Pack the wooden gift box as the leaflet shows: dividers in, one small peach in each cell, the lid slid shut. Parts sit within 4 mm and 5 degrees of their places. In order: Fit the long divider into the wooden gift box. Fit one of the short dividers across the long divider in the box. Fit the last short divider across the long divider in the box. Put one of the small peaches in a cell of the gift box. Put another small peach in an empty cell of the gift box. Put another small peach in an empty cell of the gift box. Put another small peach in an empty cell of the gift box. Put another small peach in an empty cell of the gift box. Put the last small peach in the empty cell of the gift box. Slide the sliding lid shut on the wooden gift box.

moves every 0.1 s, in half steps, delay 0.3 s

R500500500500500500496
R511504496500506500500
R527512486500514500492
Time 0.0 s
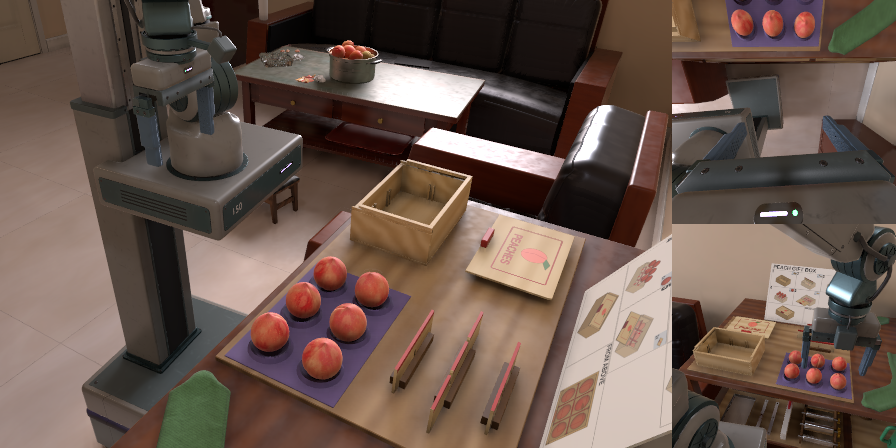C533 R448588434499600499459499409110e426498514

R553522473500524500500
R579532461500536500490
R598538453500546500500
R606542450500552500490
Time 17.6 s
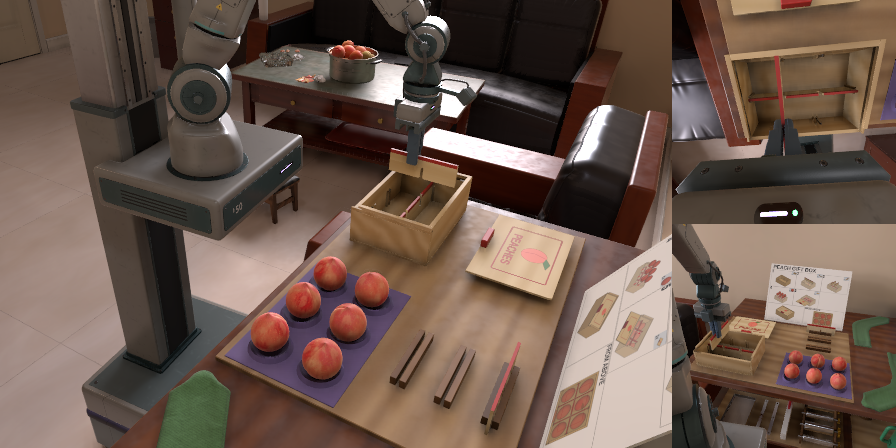C533 R543623497501600499452500412003e478506514

R505512497
R503516500
R500522500
R497526500
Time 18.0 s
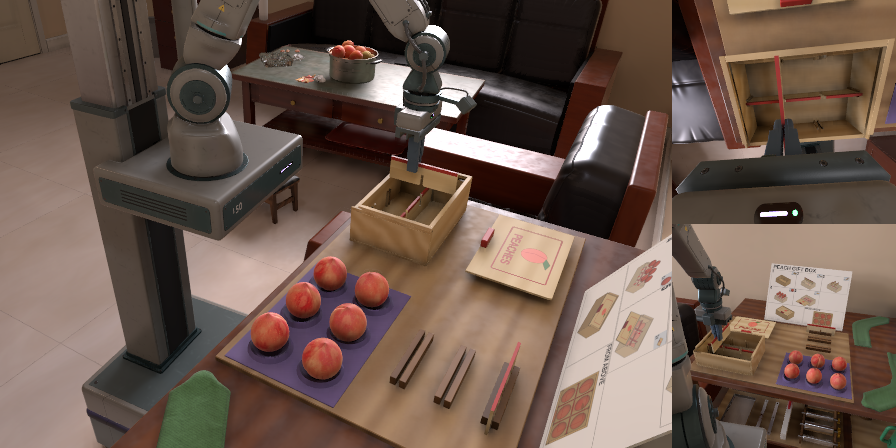C533 R544626497501600499452500412003e481507514

R497526500
R497526500
R500528500
R500530500
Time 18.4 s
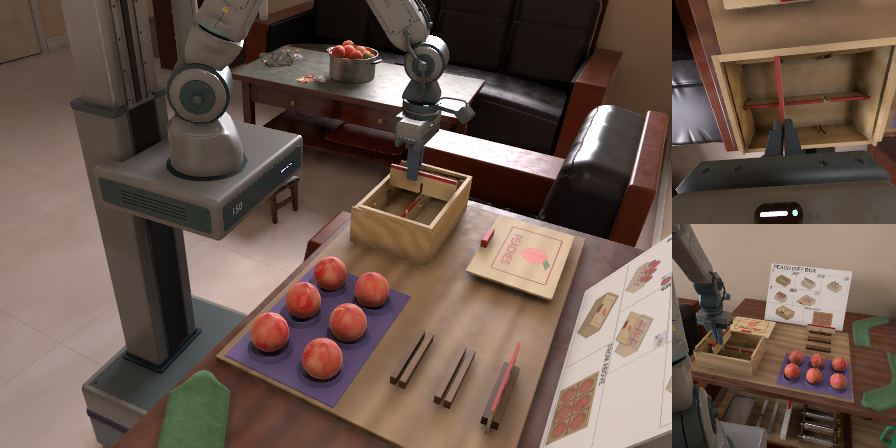C533 R544631497501600499452500412003e484509514

R500534500
R500534500
R500530497
R500522500
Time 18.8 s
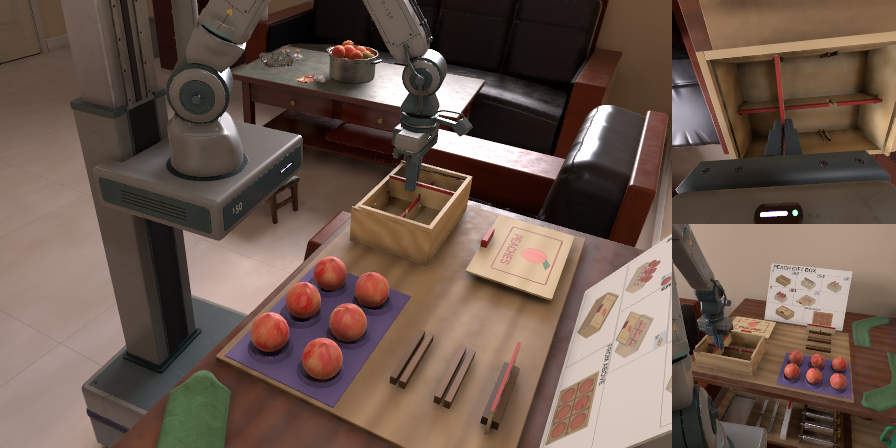C533 R544637497501600499452500412003e488511514

R500512500
hold
hold
R500500500
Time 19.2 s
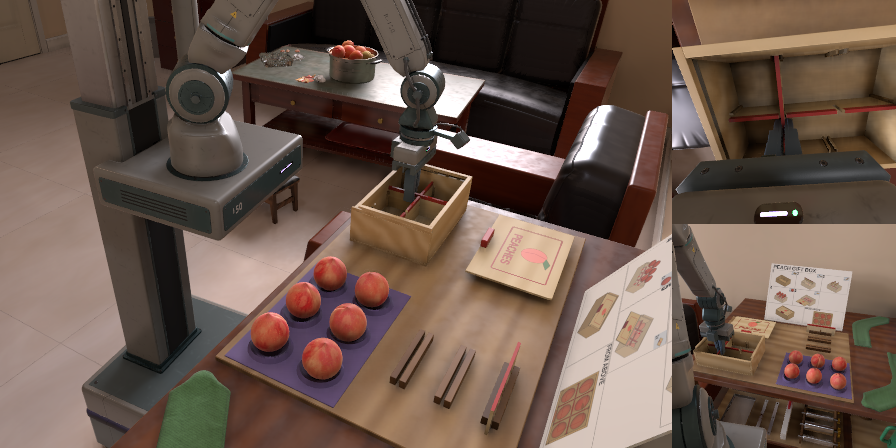C533 R544643497501600499452500412003e492514513

hold
hold
hold
R500500500500500500515
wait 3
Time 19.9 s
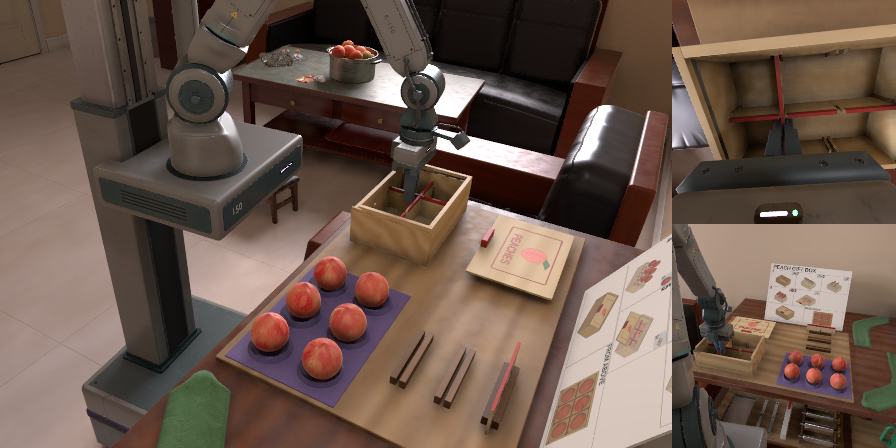C533 R544643497501600500452500412003e492514513

R500492500
R500476500
R500454497500500500506
R502430491500502500500
R507422472500512500504
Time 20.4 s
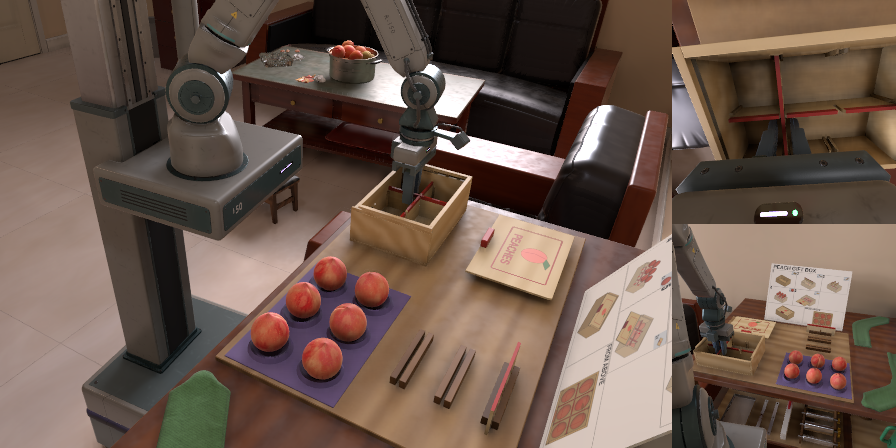C533 R544642497500600500452500412018e492514513

R514440436500526500500
R520466400500540500500
R525488378502548501500
R527500372500552500500
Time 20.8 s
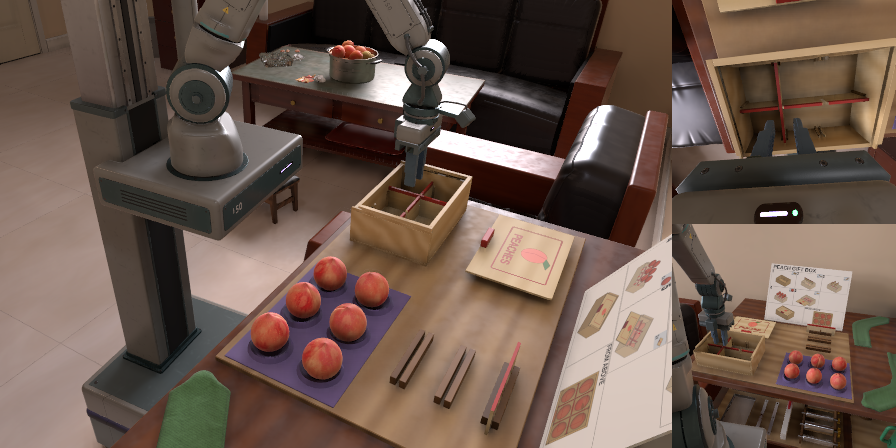C533 R544629494501600499449500414026e484509513

R527504369500552500500
R527504369500552500500
R527504369500552500500
R527504369500552500500
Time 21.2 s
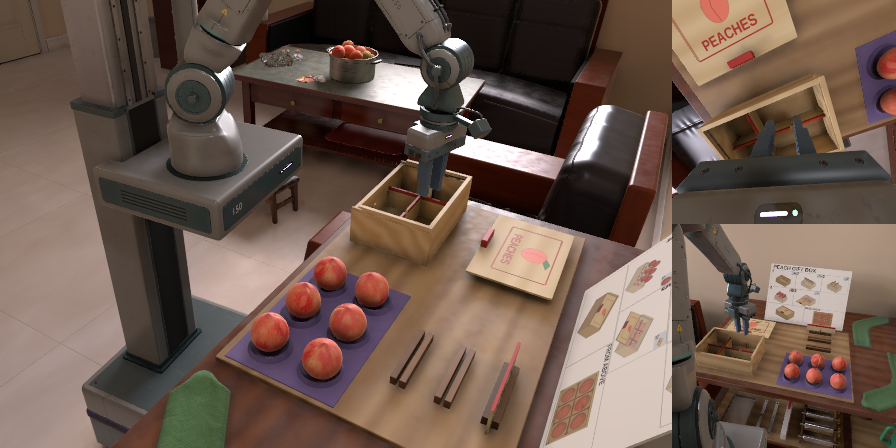C533 R549625471500600500424500435026e489512506

R525504371498552499500
R527504369498552499500
R527502369500552500500
R527504369500552500500
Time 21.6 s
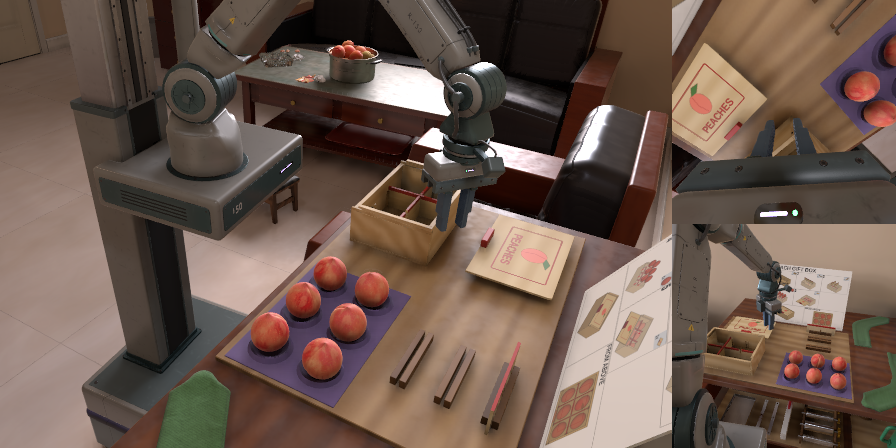C533 R554626443500600500405500468026e499521494

R527504369498552499500
R527502372498550499500
R526502379500546497500
R522502394500540497500
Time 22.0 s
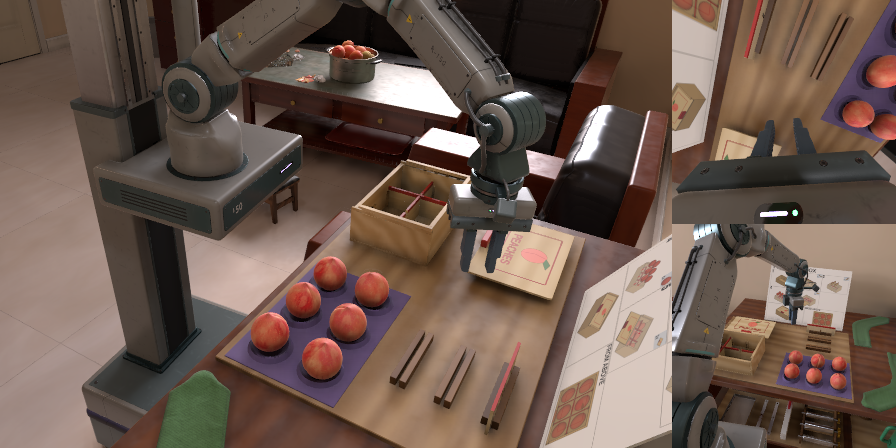C533 R559626415499600500400499506026e508536479

R518502421498530499500
R512500450498520499500
R506498477
hold
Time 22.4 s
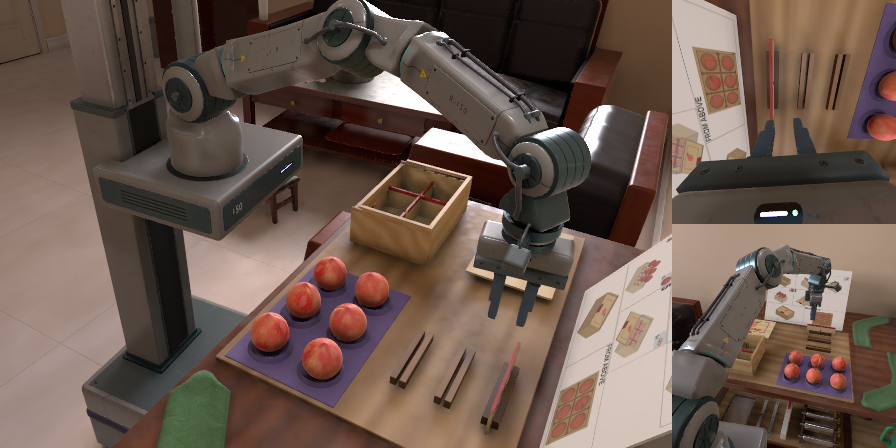C533 R564627390500600500408500540026e511557460

R503498500500500500500
hold
hold
hold
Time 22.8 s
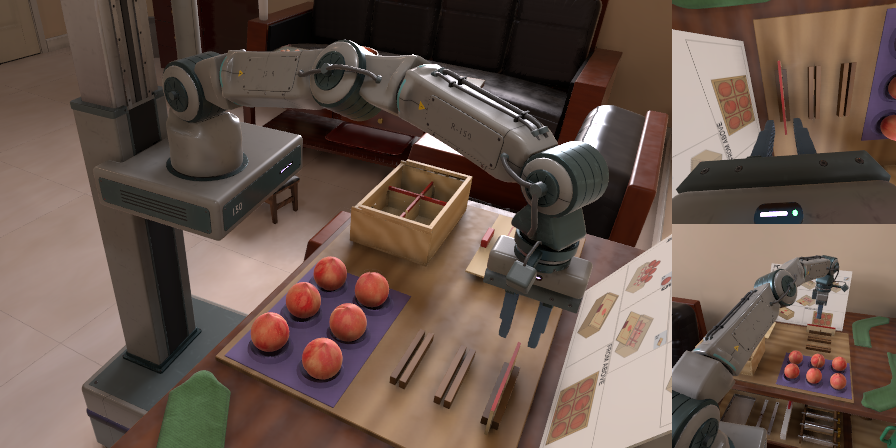C533 R565627384500600500412500548026e509567452

R499512502
R500526500
R502540501
R499550502
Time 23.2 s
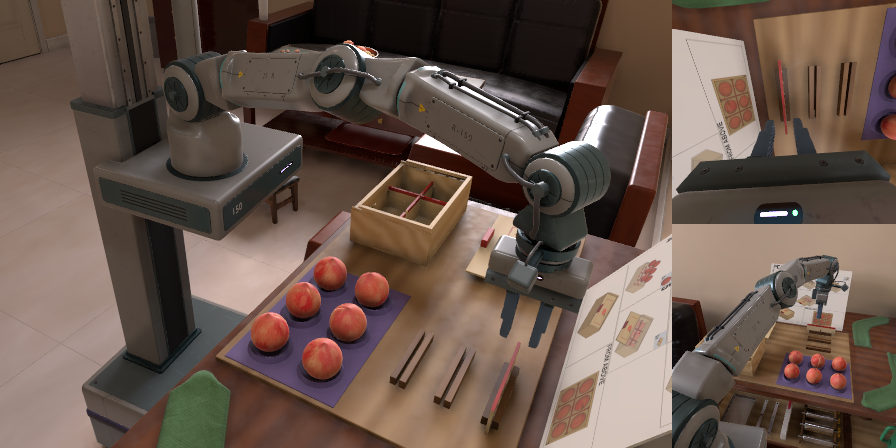C533 R565627384500600500412500548026e509568451

R499552502
R499546502
R500536500
R500528500
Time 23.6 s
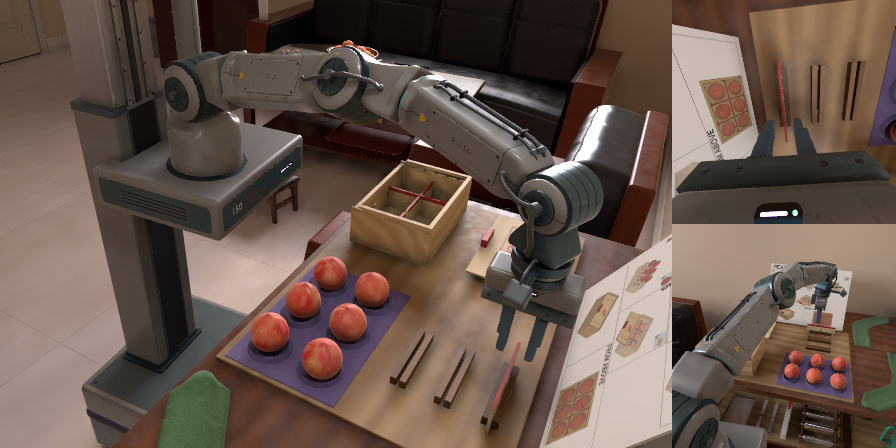C533 R565635384500600500412500548026e510570452

R500514500
hold
R500500500
R500500500500500500474
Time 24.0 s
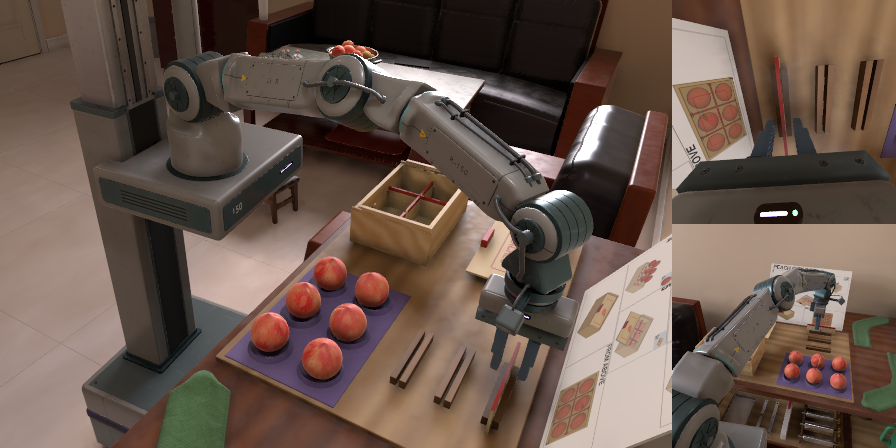C533 R565643384500600500412500548026e511572452

hold
hold
hold
hold
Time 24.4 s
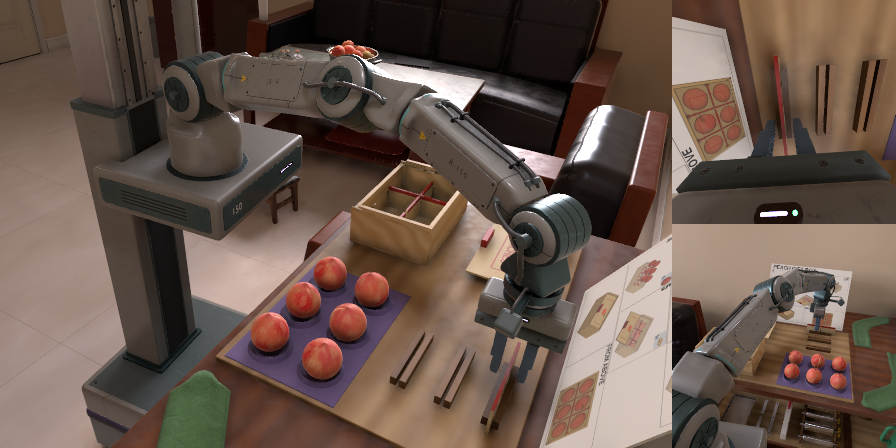C533 R565644384500600500412500548012e511572452

hold
R500480500
R500454500
R500420500
R498400506500496500500
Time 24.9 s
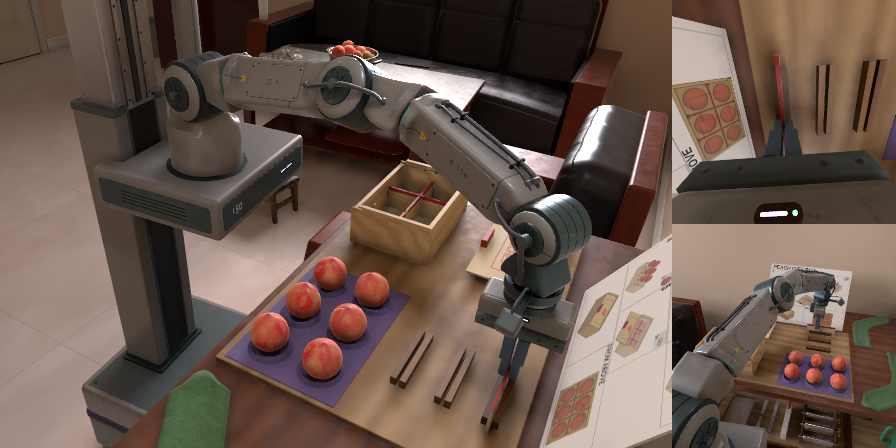C533 R565644384500600500412500548003e511573452

R489404532500484500500
R481422562500472500500e504386578
R473450589500462500500
R466480601500454500500
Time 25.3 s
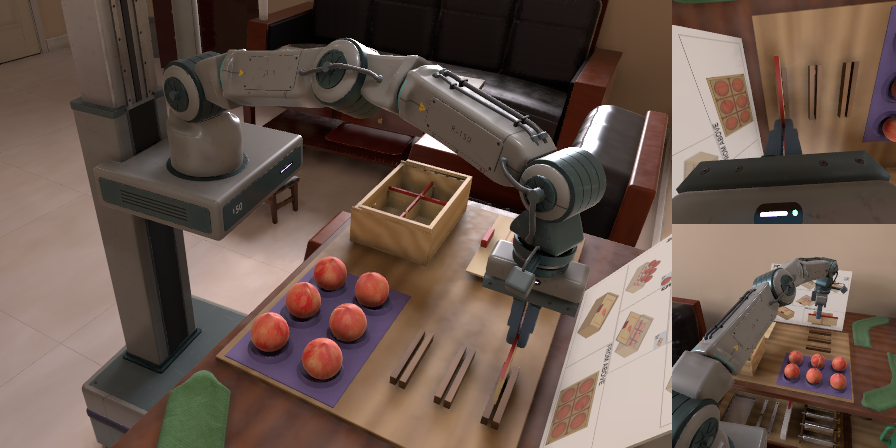C533 R565627385500600500411500546003e509567452

R461498610500448500500
R460504615499448502500
R462504616500448503500
R462504616500448503500
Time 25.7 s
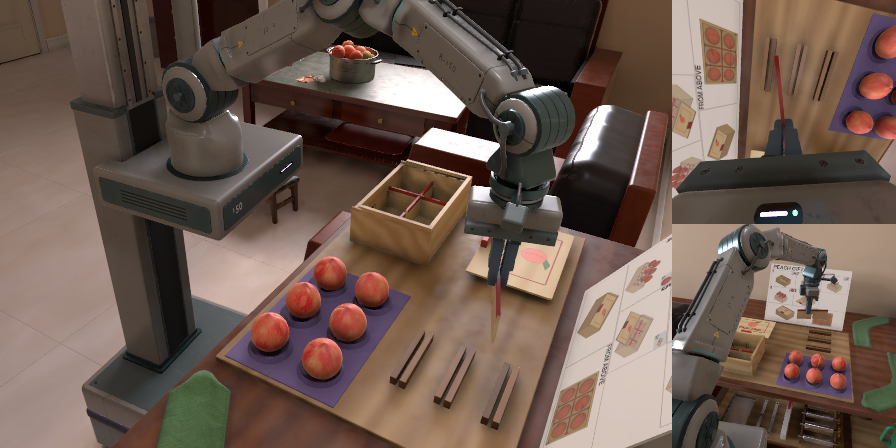C533 R559618404501600500402501518003e509542471

R460502615502448501500
R460502615502448501500
R462502613500448500500
R463502612499448502500
